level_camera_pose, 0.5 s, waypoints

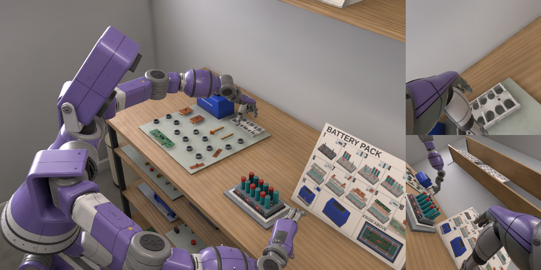R 222 953 861, 52 67 52, 15 -68 72, 96, tips 15 -12 123, 21 106 124, 4 106 125, -13 107 122. L 157 1054 1625, 0 100 0, -81 0 -59, 59, tips 15 4 125, 15 -97 126, 6 -44 74, -10 -40 66. Base. Camera 1105, -2 57 82, 100 3 0
R556738465552567552515432572096t500500500i500500500m500500500r500500500 L539763656500600500419500441059t500500500i500500500m500500500r500500500 B500500500

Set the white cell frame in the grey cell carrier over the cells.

L540770656500600500420500441049t500494500i500509500r500500499
